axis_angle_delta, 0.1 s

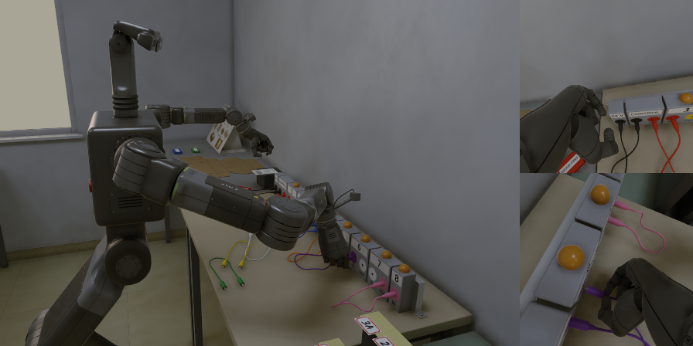R 570 -165 34, 32 33 -89, -10 -92 -38, 0, tips 17 37 106, 19 54 108, 7 44 64, -10 42 57, -22 41 52. L 552 481 193, 11 -30 -95, -94 -34 0, 12, tips 17 -28 107, 18 -66 107, 6 -44 74, -10 -40 66, -21 -39 60. Base. Camera -9 -1104 652, 31 90 -30, 95 -32 1

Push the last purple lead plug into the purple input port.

right position: 0.9 0.0 0.1; rotation: -0.03 -0.99 -0.14 0.2; thumb: 0.1 0.5 -0.2; index: 0.1 -0.4 -0.2; middle: 0.0 0.1 0.0; ring: 0.0 0.0 0.0; little: 0.0 0.0 0.0
left position: 0.0 0.0 0.0; gripper: 1.2; thumb: 0.0 0.0 0.0; index: 0.0 0.0 0.0; middle: -0.1 0.0 0.0; ring: 0.0 0.0 -0.1; little: 0.0 0.0 0.0
base: 0.0 0.0 0.0
